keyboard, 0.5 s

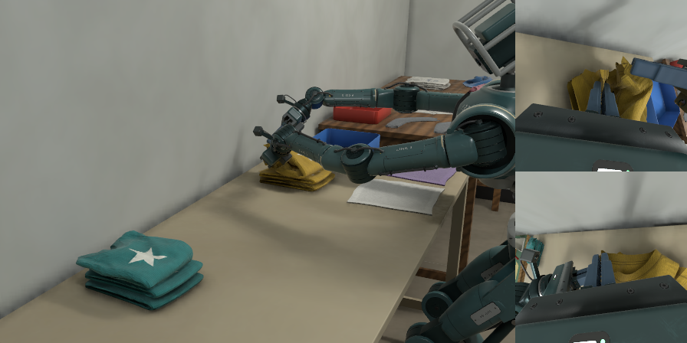R 47 543 2053, -70 62 -36, -1 49 87, 3. L 50 599 2015, -18 58 79, 70 -49 52, 4. Base. Camera 676, 0 30 95, 100 0 0

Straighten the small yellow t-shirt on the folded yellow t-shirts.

R> x2 L> d2 f7 w10 i4 e3 l1 x4
